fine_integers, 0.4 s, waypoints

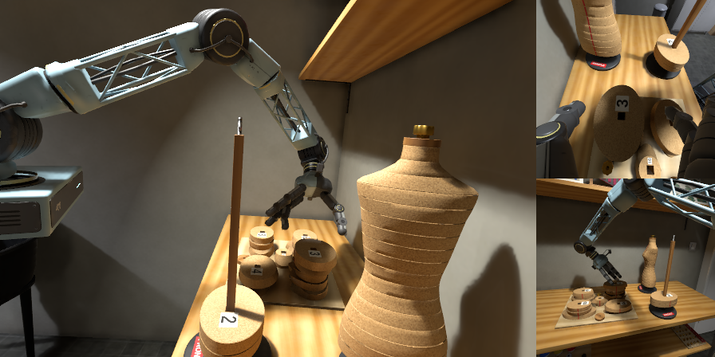R 771 -81 186, -32 -64 -70, -90 43 2, 136, tips 0 -81 176, 30 124 157, 0 78 178, -30 124 157. Camera 329 -734 449, 40 90 -17, 92 -40 7
77091,-8067,18583,12989,-20356,5199,13598,0,-8097,17626,3034,12444,15724,0,7831,17779,-3034,12445,15691

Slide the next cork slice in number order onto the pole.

78338,-7833,17969,13024,-20349,5368,13610,0,-8079,17620,3034,12455,15750,0,7839,17771,-3034,12452,15683
